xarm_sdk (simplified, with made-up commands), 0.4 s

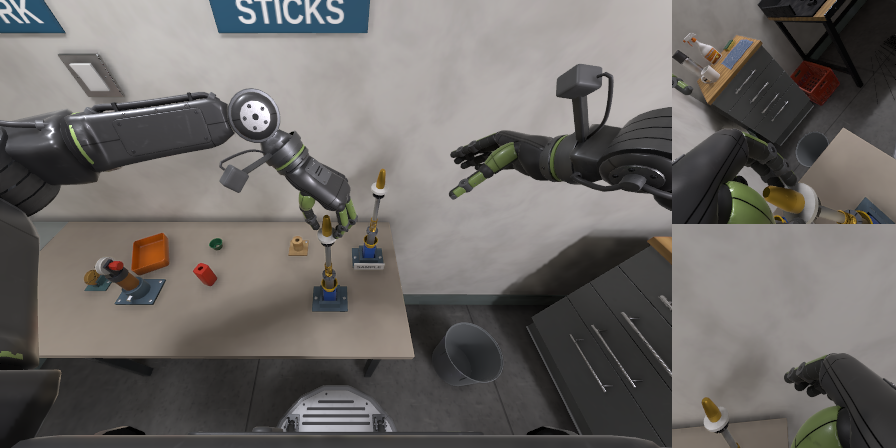R 461 -222 404, 23 63 -74, 94 -34 0, 96, tips 15 -12 123, 21 106 124, 4 106 125, -13 107 122, -28 104 102. L 400 17 322, 4 0 -100, 28 96 1, 29, tips 15 -25 125, 24 -68 125, 6 -69 126, -10 -42 63, -21 -39 58. Base. Head 0 49. Camera 101 -1 673, 66 0 -75, 0 -100 0
right.set_servo_cartesian([460.7, -222.3, 404.0, 179.9, -42.3, 70.1])
right.set_gripper_position(850)
right.move_thumb(15.0, -12.0, 123.1)
right.move_index(21.1, 105.7, 124.2)
right.move_middle(4.0, 106.3, 125.3)
right.move_ring(-12.5, 106.7, 121.6)
right.move_little(-28.1, 104.4, 102.2)
left.set_servo_cartesian([400.3, 16.8, 321.6, 179.6, 2.1, 163.5])
left.set_gripper_position(255)
left.move_thumb(14.8, -24.9, 124.7)
left.move_index(23.7, -68.4, 125.4)
left.move_middle(6.3, -69.0, 125.6)
left.move_ring(-10.4, -42.0, 63.5)
left.move_little(-21.4, -38.5, 57.7)
base.move(0.0, 0.0, 0.0)
head.move(0.0, 48.8)

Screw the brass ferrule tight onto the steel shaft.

right.set_servo_cartesian([460.8, -222.1, 403.8, 180.0, -42.2, 70.0])
left.set_servo_cartesian([399.4, 16.2, 323.2, 181.5, 1.5, 200.0])
left.move_thumb(15.0, -24.1, 124.8)
left.move_index(23.7, -68.7, 125.4)
left.move_middle(6.3, -68.0, 125.6)
left.move_ring(-10.3, -41.1, 65.3)
left.move_little(-21.4, -38.5, 59.7)
base.move(0.0, -0.1, 0.0)
head.move(0.1, 48.7)
